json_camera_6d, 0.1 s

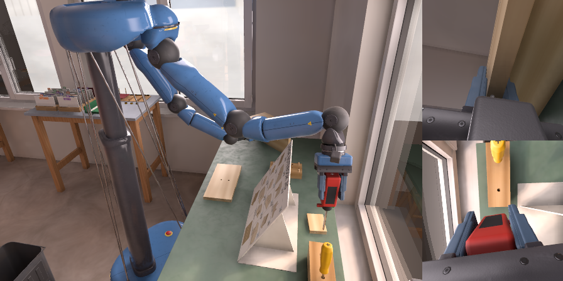R 355 161 918, 1 99 14, -99 -1 12, 46. L 290 -75 1679, 85 -27 45, 5 90 44, 19. Base. Camera 1648, -6 -89 -46
{"right": {"position": [0.355, 0.161, 0.918], "rotation": [-0.119, 0.144, -0.982, -0.993, -0.009, 0.119], "gripper": 0.046}, "left": {"position": [0.290, -0.075, 1.679], "rotation": [0.521, 0.356, -0.776, 0.047, 0.895, 0.443], "gripper": 0.019}, "base": [0.000, 0.000, 0.000]}

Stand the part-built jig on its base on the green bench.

{"right": {"position": [0.337, 0.182, 0.884], "rotation": [-0.222, 0.135, -0.966, -0.975, -0.054, 0.216], "gripper": 0.036}, "left": {"position": [0.289, -0.076, 1.679], "rotation": [0.520, 0.341, -0.783, 0.058, 0.901, 0.431], "gripper": 0.000}, "base": [0.000, 0.000, 0.000]}
